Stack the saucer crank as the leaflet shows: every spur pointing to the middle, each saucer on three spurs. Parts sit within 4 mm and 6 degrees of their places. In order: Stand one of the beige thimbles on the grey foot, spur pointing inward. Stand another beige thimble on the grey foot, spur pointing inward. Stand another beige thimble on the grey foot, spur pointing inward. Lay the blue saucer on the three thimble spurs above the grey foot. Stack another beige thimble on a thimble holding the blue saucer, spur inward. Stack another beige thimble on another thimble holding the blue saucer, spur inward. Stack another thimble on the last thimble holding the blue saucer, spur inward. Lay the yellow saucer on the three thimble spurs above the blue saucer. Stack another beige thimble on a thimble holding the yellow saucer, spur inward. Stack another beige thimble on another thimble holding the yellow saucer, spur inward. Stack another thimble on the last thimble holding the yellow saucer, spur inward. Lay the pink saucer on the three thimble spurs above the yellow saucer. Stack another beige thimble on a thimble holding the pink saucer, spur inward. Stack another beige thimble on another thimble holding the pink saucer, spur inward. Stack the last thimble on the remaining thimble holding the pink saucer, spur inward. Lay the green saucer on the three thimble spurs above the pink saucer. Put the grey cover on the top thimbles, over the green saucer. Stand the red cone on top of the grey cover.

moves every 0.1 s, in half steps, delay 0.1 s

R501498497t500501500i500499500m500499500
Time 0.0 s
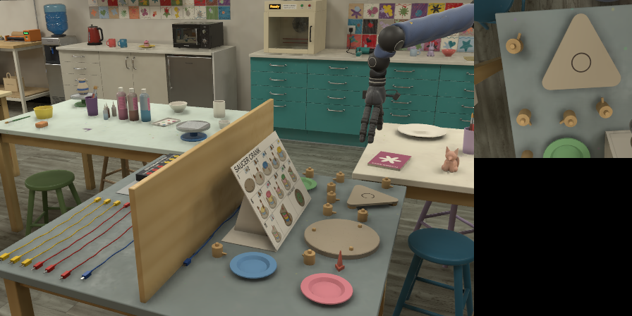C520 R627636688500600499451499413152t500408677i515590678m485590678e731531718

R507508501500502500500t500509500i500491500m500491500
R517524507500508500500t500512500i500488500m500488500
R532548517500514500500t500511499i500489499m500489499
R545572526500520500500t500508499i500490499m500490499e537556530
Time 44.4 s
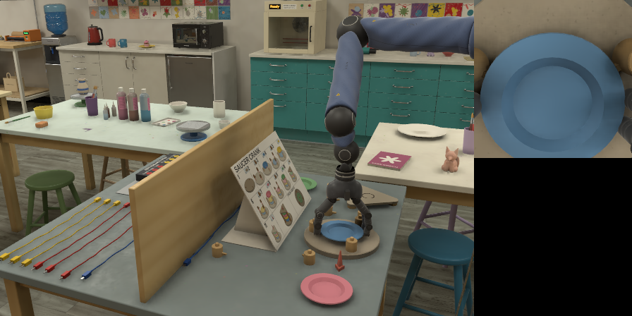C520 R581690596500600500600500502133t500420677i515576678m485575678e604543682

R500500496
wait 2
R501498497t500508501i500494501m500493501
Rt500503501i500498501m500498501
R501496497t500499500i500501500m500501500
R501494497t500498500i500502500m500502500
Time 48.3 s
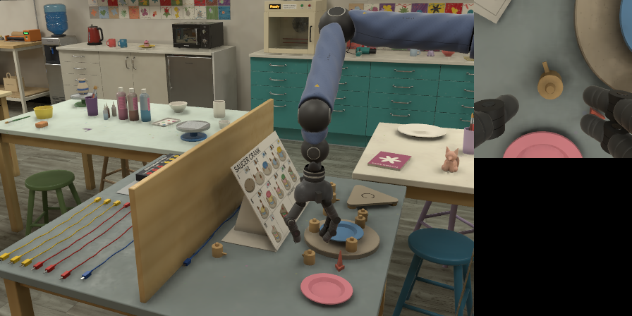C520 R552676562500600500598500521058t500456676i515536678m485537678e583535650

Rt500500501i500502500m500501500
Rt500502500i500502500m500502500
Rm500502500
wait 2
R496520500500502500500t500504500i500495500m500495500
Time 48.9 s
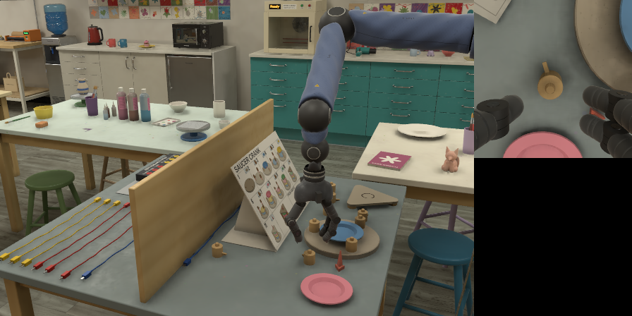C520 R552676562500600500598500520056t500460676i515538678m485538678e583535650

R492542501
R494552500500502500500t500504500i500495500m500495500e495536491
R496548500t500504500i500495500m500495500
R499540496t500504500i500495500m500495500
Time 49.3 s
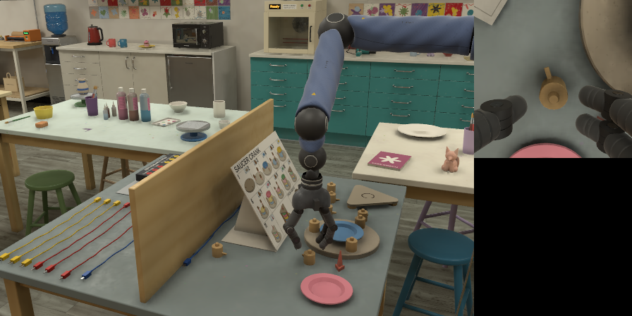C520 R551685563500600500598500519046t500464676i515533678m485533678e582542648

R501532497t500504500i500495500m500495500
R503522497t500504500i500495500m500495500
R501514497t500504500i500496500m500495500
R499506498t500504500i500496500m500495500
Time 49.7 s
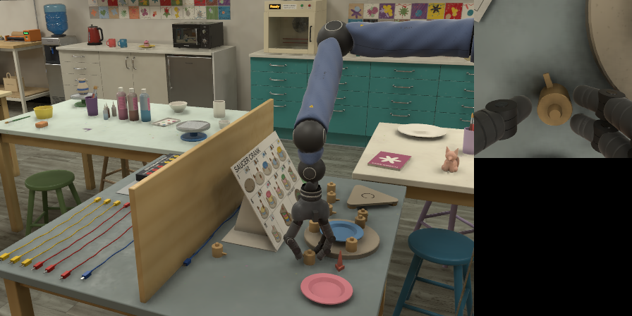C520 R550692563500600500598500519037t500469676i515528678m485528678e581545647

R500504500t500504500i500496500m500495500
Rt500504500i500496500m500495500
Rt500504500i500496500m500495500
Rt500499500i500496500m500501500
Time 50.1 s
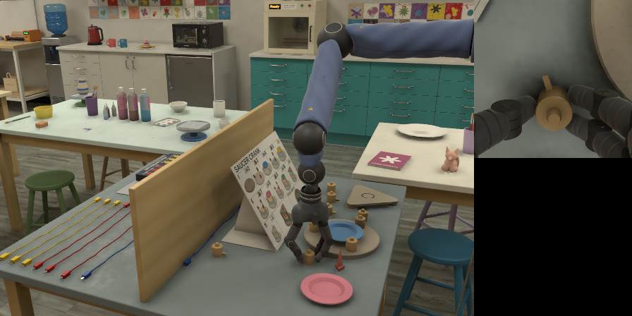C520 R550693563500600500598500519026t500473676i515523678m485522678e581547647

Rt500502500i500499500m500498500
Rt500507498i500496498m500495498
Rt500509497i500495498m500493498
hold
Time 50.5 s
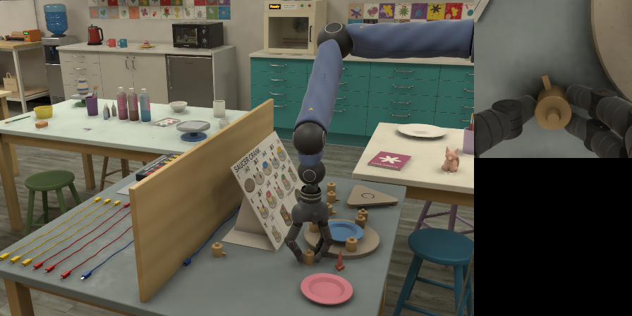C520 R550693563500600500598500519025t500474676i515521678m485521678e581547647

Rt500508497i500494498m500493498
R501494497t500508498
R503478497
R504460500500498500500
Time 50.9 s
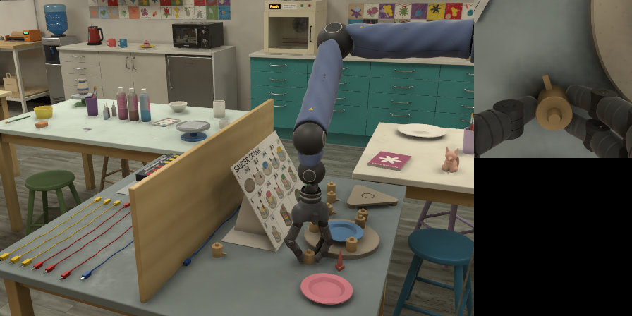C520 R550692563500600500598500519024t500475676i515521678m485521678e581546648

R515446511500488500500
R531442524502474499500
R549448543502454499500t500509497i500493498m500492498e523436543
R566456558500438500500t500511496i500492497m500491497e533436552
